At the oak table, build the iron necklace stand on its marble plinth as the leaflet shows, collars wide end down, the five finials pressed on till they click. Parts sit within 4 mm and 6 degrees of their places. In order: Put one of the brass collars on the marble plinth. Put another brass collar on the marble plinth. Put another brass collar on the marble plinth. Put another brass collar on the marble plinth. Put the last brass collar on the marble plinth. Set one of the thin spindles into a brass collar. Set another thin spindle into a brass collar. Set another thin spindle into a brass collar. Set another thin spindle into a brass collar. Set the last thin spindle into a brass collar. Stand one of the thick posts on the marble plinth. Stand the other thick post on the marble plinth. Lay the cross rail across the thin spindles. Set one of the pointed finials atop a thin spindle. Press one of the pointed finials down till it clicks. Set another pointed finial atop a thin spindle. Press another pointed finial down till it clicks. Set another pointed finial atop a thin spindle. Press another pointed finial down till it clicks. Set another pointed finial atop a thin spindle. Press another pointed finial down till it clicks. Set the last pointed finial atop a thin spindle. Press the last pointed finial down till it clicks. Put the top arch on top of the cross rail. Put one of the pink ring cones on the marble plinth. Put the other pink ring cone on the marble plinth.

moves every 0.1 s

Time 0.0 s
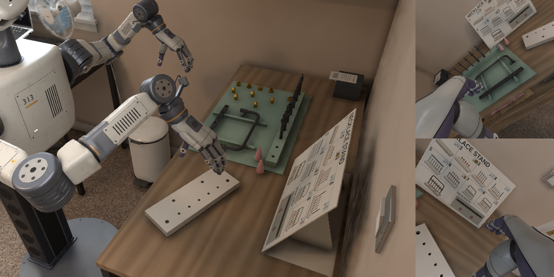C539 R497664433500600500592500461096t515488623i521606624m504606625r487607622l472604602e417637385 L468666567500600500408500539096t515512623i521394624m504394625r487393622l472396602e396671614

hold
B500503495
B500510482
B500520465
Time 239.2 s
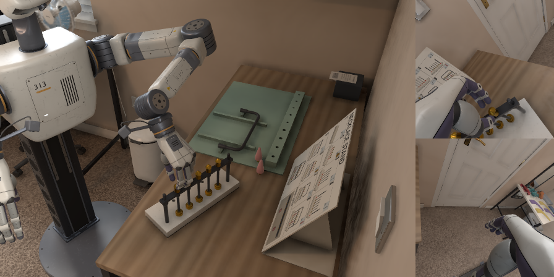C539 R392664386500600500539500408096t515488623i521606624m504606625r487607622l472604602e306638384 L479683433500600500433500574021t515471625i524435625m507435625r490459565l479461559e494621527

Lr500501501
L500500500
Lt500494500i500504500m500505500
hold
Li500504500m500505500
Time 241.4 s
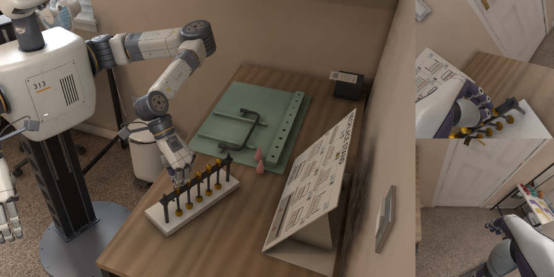C539 R392664386500600500539500408096t515488623i521606624m504606625r487607622l472604602e306638384 L479684432501600499433502574000t515458625i524447625m506451625r490459560l479460554e494622527

L500504501
L501492502t500495498m500502499r500499499e498491502
L503475503t500498500i500501500m500501500r500499500e497484506
L506459508501499501500t500502500i500499500m500498500r500500501e497479513
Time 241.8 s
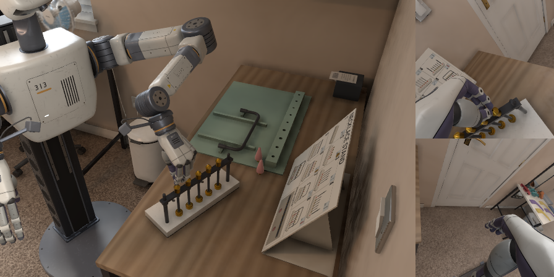C539 R393664386499600500539500408096t515488623i521606624m504606625r487607622l472604602e306638384 L480679433500600500433500574000t515458625i524447625m506450626r490459559l479460554e494620528

L512457521502497503500t500513500i500488501m500486500r500500502l500501502e500482526
L521469535503496504500t500515499i500487500m500485499r500500503l500501504e502489538
L529489544503495505500m500487500r500499503l500501504
L533506547503494505500t500506500r500500503l500500503
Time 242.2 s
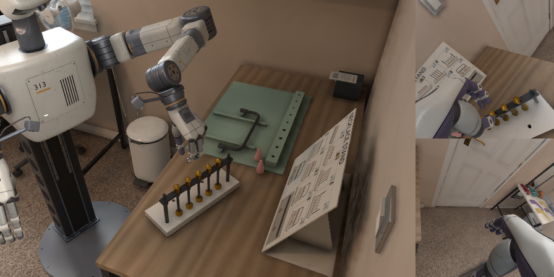C539 R392664386500600500539500408096t515488623i521606624m504606625r487607622l472604602e306638384 L487669446495600503429494570023t515472624i524435625m506435625r490458563l478461558e494615541

L533516549504494505500m500498500
L531518549504494505500r500500502l501500501e501515546
L531518548504494505500r500500502e498514545
L531519548504494505500r500501501e496515543
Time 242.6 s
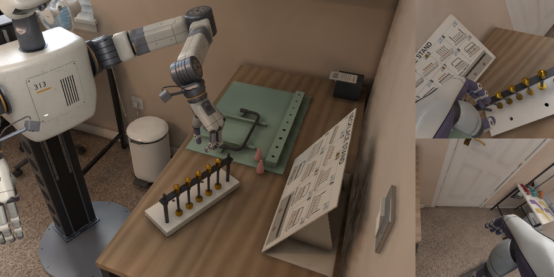C539 R392664386500600500539500408096t515488623i521606624m504606625r487607622l472604602e306638384 L499676465488599507424486563024t516473625i524434625m506434625r490459565l479461559e495621559

L532519548504494505500r500501501e494516541
L532520549504494505500e492516540
L532519548504494505500e491515536
L531519548504494505500e490516534
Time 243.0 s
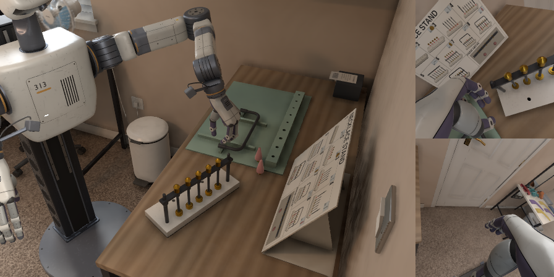C539 R392664386500600500539500408096t515488623i521606624m504606625r487607622l472604602e306638384 L511683484480597511420478556024t516473625i524434625m506434625r490460566l479461559e492627574

L531519548504494505500e489515532
L532519549504494505500e488513530
L532519548504494505500e489512525
L531519548503494505500e489510522
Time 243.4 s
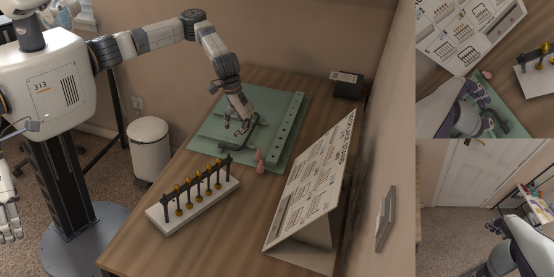C539 R392664386500600500539500408096t515488623i521606624m504606625r487607622l472604602e306638384 L523691502473595514418469549024t516473625i524434625m506434625r490460566l479461559e488633585

L531519548504494505500
L531518548504494505500
L532518548504494504500
L531520547503494504500
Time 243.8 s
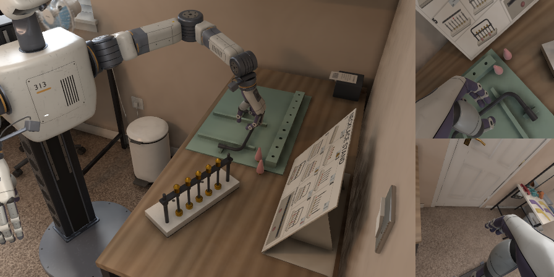C539 R392664386500600500539500408096t515488623i521606624m504606625r487607622l472604602e306638384 L535698521465592516417462540024t516473625i524434625m506434625r490460566l479461559e485636591

L527524541503495504500
L521528533503496503500
L513527519
L506522509501499500500
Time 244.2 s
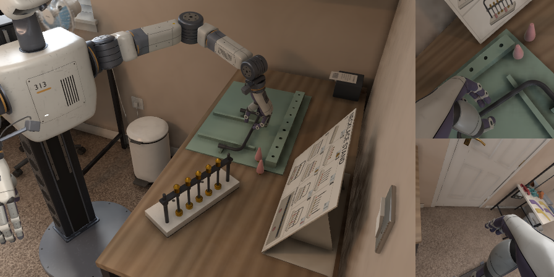C539 R392664386500600500539500408096t515488623i521606624m504606625r487607622l472604602e306638384 L542708532461591516417458536024t516473625i524434625m506434625r490460566l479461559e484638592

L502512502
L500505500
hold
hold
hold
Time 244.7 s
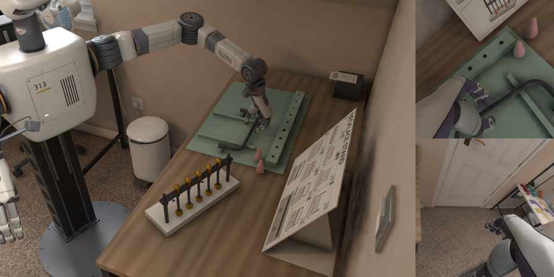C539 R392664386500600500539500408096t515488623i521606624m504606625r487607622l472604602e306638384 L542710532461591516417458535024t516473625i524434625m506434625r490460566l479461559e484639592

L501507500
L501514500500499500500
L501519500
L501517500e502499495
